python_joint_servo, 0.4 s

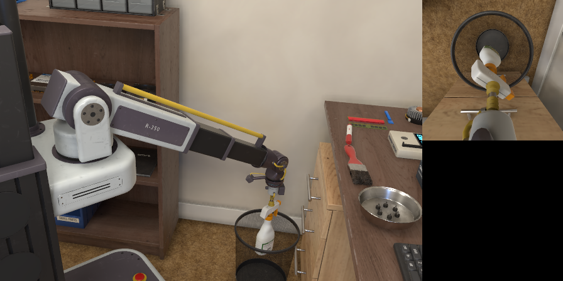R joints 3 61 140 158 0 -61 30, 731 -33 408, 0 0 -100, 54 84 0, 0. Torso joints 476. Camera -267 -952 1393, 53 70 -47, 81 -59 4
arm.servo_j([0.048, 1.068, 0.140, 0.158, -0.003, -1.066, 0.521])
arm.gripper.move(0.000)
torso.move(0.476)

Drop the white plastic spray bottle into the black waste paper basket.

arm.servo_j([0.048, 0.975, 0.163, 0.181, -0.004, -0.975, 0.521])
